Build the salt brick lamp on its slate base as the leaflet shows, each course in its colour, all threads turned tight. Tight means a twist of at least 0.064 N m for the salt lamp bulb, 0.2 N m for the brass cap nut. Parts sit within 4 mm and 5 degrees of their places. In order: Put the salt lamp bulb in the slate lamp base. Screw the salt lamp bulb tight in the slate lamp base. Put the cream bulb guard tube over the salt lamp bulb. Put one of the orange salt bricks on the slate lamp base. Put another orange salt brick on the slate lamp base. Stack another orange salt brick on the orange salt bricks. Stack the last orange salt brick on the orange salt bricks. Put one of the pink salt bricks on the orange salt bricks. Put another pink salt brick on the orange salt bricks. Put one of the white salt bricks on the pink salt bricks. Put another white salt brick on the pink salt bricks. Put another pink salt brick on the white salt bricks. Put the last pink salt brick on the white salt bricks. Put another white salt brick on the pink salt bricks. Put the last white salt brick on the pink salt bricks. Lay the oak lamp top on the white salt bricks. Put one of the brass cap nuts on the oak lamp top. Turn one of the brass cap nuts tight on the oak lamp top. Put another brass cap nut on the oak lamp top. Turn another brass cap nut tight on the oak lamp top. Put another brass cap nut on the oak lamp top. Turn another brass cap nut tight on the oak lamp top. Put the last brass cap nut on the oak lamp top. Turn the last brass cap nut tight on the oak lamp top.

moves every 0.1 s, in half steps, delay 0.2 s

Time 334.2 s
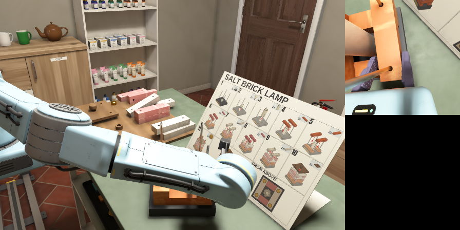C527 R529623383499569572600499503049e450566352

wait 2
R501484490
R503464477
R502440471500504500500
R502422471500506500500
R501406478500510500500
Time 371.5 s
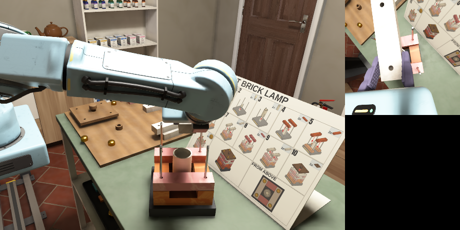C527 R516579389498569573600500502040e436530346

R551520477
R553520474
R540518480502500500500
R521514491
R508506497
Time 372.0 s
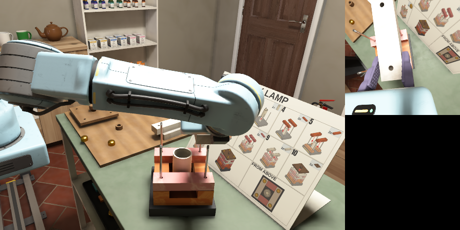C527 R527583384498568573600500503040e445538352

hold
hold
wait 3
R500502498
R500506498
R500510500
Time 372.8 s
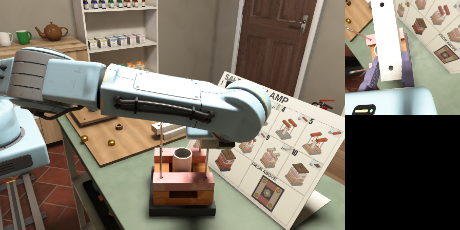C527 R528585383499568573600500502040e448541354

R498508500
R498508500
R500506498
R500504500
hold
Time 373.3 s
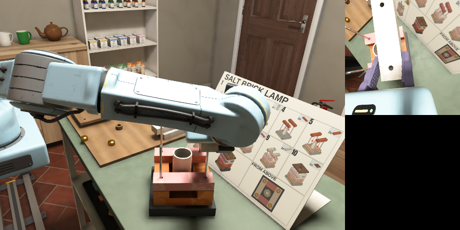C527 R528587383498568573600500502040e448542354

hold
hold
R500512500
R500528500e497520494
R500544500e499530492
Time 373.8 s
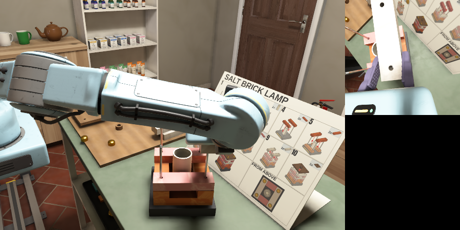C527 R528588383499568573600499502040e448543354

R500554498500500500500e501534492
R500560500
R500560500
R498548500
R500534500
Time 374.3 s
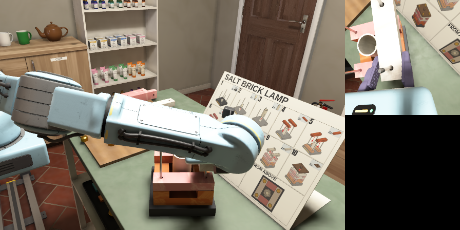C527 R528603383499568573600499502040e449550352

R500520500
R500510500
hold
R500500500500500500500
hold
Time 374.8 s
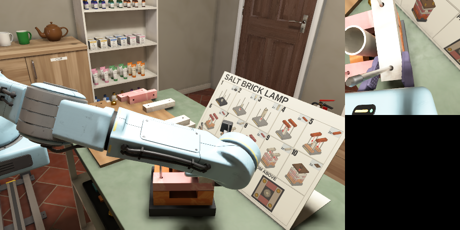C527 R528610383499569573600500502040e450555352

hold
R500500500500500500510
R502500500500500500509
hold
hold
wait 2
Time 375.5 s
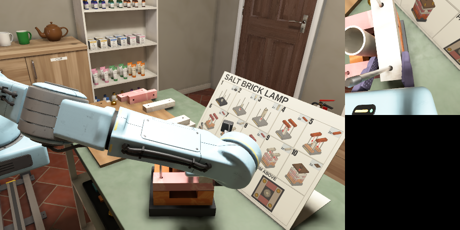C527 R529610383499569573600500502049e450556353

hold
R501484490
R501464480
R502438471500502498500
R502420471500506500500
R498414486500510500500e480452489
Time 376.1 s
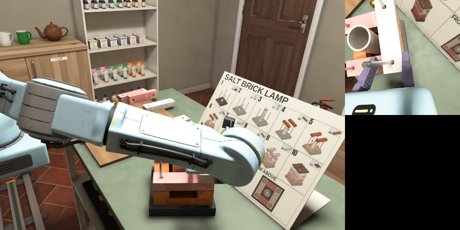C527 R529604380499569573600499502049e450554353

R493418511502512500500e469448480
R485434538502516500500
R479456564502518500500
R471482583502518500500
R467500594502518500500e463460481
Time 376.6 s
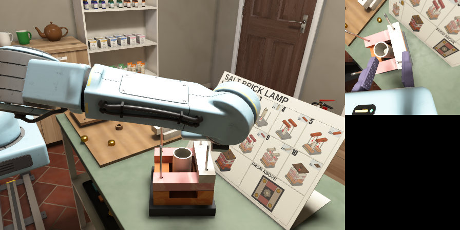C527 R527584383508568573600499490049e443540349

R466510600502518500500e472470488
R466514600502518498500e479470497
R466518600502518498500e489468508
R464518600502518500500e498468516
R465520598502518500500
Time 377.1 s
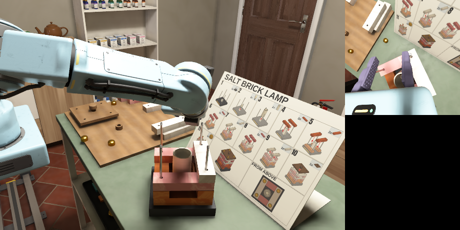C527 R518585412523567571596498471049e433526346

R465520598502518500500
R466520600502518500500
R467522598502518500500
R467522598502518500500
R465522598502518498500
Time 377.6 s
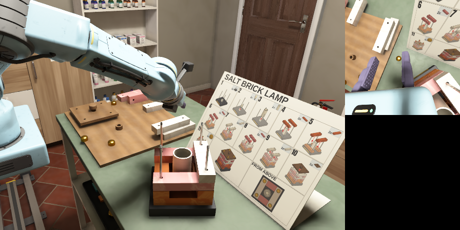C527 R509589437533566568590499457049e436518354

R465522598502518498500
R467524596502518500500
R469526595500518500500e530470615
R469526595500518498500e529478621
R467528594502518498500e527492617
